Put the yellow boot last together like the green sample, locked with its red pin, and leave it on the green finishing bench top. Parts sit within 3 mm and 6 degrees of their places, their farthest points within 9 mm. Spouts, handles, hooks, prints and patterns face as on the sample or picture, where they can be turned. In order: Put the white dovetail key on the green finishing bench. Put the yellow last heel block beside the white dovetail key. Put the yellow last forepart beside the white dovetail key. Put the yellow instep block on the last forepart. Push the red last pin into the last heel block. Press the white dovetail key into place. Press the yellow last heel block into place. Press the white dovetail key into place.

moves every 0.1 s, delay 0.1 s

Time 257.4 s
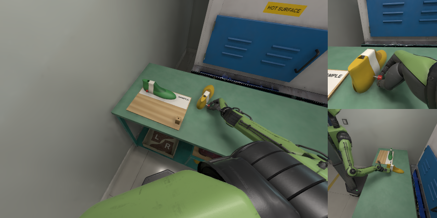C556 R575657364456580541554486583004t515531624i516557626m507544566r490542559e610597260

R498500501
R498500501
hold
hold
hold
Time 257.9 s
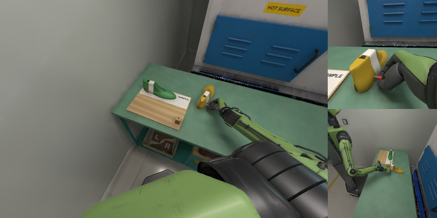C556 R574657365457580542554486583004t515531624i516557626m507544566r490542559e609598260

R498499501500500500500
R497499501
R497500501
R497500502501500500500
R497500502
R497500502
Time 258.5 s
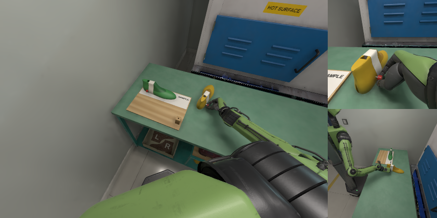C556 R573657366457580542554485583004t515531624i516557626m507544566r490542559e608599260

R497500501
R497500501
R497500501500500499500
R497500502t502506498i501494498
hold
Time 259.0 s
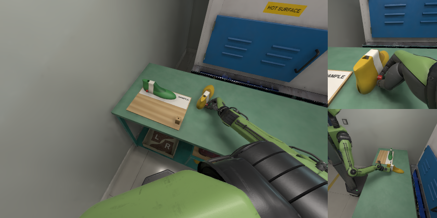C556 R572657366458580543554484583004t515531624i516557626m507544566r490542559e607601260

hold
hold
hold
R500500499
hold
hold
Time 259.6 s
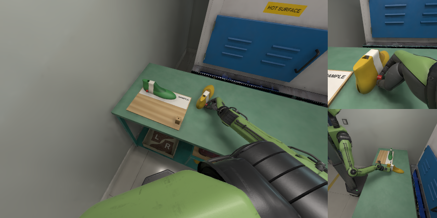C556 R571657366458580543554484583004t516531624i516557626m507544566r490542559e607602260

hold
R501499500
Rt500505499i501496499
R500500500t500502500i500499500
Rt500499500i500501500
Rt500498500i499502500
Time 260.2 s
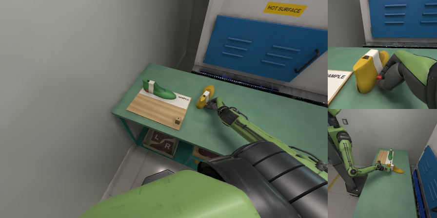C556 R572657366458580543554484583005t516531624i516558626m507544566r490542559e607601260

Rt500496500i499503500
Rt500496500i499504500
Rt500495500i500509499m500499503r500499503
Rt500498500i500508499m500498504r500499505
Rm500498504r500499505
